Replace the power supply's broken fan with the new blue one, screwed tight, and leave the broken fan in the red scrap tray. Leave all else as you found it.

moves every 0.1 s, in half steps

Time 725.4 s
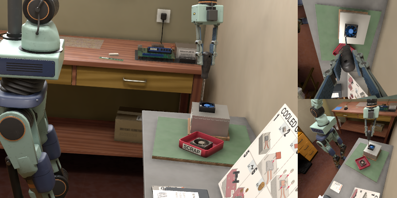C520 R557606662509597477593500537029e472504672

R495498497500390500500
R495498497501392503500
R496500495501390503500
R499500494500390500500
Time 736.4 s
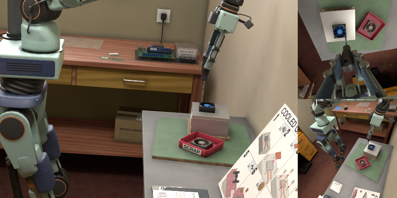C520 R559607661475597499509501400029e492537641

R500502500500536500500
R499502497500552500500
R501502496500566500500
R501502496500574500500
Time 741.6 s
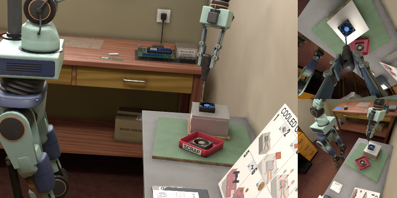C520 R558608662487597478589501454029e483516677

R499502497500506500500
R499502497500504500500
R498502499500500500500
R500500500500496500500
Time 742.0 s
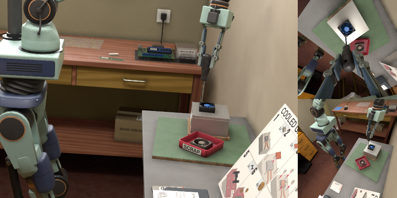C520 R558608662487597479589502455029e483515676

R500496500500494500500
R500490500500490500500
R499482502500480500500
R499480502500468500500
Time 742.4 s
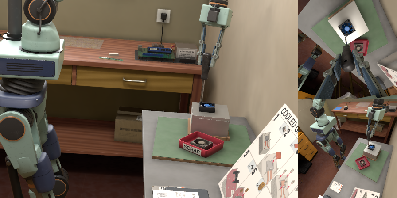C520 R558606662489597478593502462029e481513676

R497484501500448500500
R496488499500430500500
R496488499500418500500e457460479
R496490499500410500500e455460471
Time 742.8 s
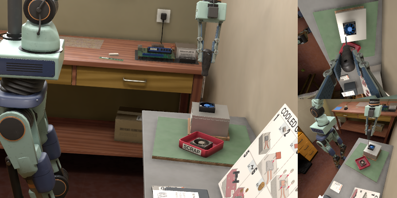C520 R557603662501597475599501511029e474506674

R497492498500406500500
R497492498502404501500
R499492497501404503500
R502494497502404504500
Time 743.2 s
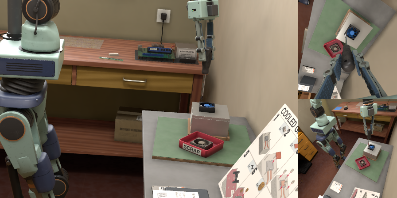C520 R557602662517597483568501573029e465499667

R504494498501406506500
R507494497500406507500
R508496498500406507500
R507496500502408508500
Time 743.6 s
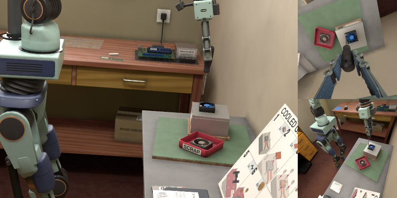C520 R558601662520598495513502599029e463499657

R504496501497414512500e521526457
R502500501489424517500
R497506505481436521500
R492512509474444526500
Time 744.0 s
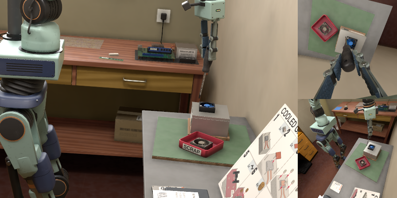C520 R558600662508600499449505586029e470505652

R485518509470450528500
R480522509468454527500
R472526510465454528500
R465530510465454528500
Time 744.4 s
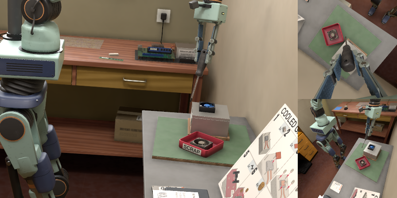C520 R554605664492597476420508560029e479512660

R460538510465456528500
R457544508465458528500
R459560512465464525500
R462576514461472520500
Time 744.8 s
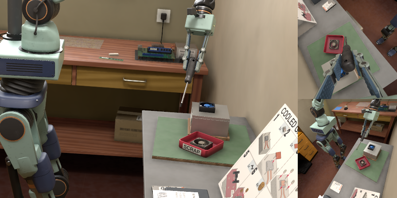C520 R545615666485584448405502531029e484517670

R467596517457480515500e549570568
R472608517455486511500e555594577
R473618516454488508500e553618587
R472624513454488508500e544636591
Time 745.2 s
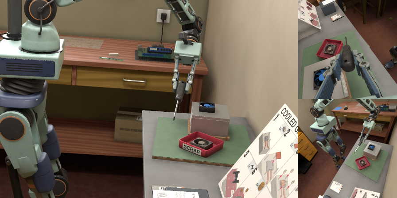C520 R539634668486564424402501519029e495537687

R473616504457488508500e529642581
R474610500462488506500
R481588497473492504500
R488564497483494503500
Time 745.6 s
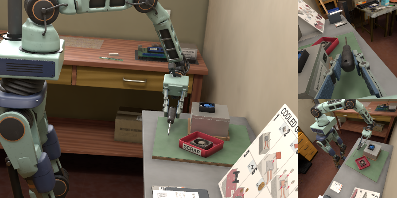C520 R534661669490535407401500511029e499566702

R492544497492498502500
R497528501
R500516500
R500510500
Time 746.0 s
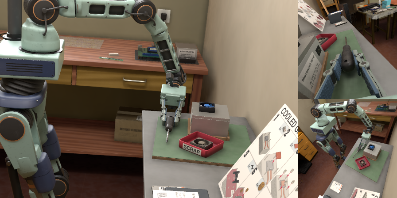C520 R533668669491531405400500510029e499575704

hold
hold
R500500500500498500518
hold
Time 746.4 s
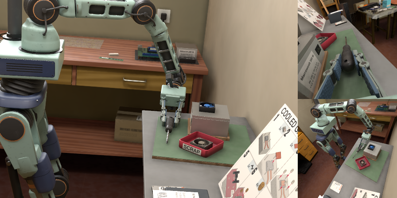C520 R533668669491531405400500510029e499575705

R500500500500500500500
hold
hold
hold
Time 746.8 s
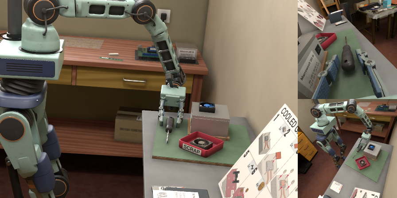C520 R533668669491531405400500509048e499575705

R500488500
R500472500
R500448500
R497426501500500500540e499430487
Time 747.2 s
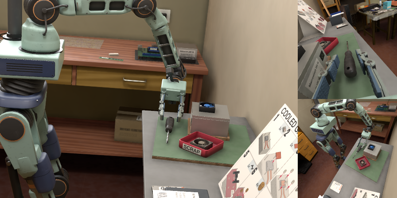C520 R533660669492531405400500509048e499569704

R490406501500500500540
R481398500500502500540
R472404499
R469418499
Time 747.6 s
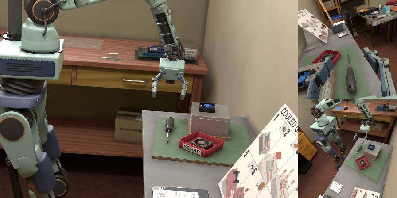C520 R528640669492532406400500509090e496549701

R476444501
R484468502
R493486500
hold
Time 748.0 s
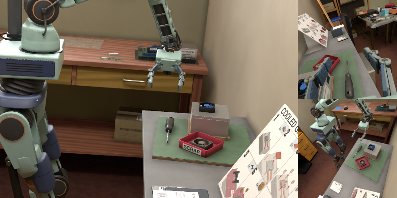C520 R525633669491531405400500509089e493540701

hold
hold
hold
hold
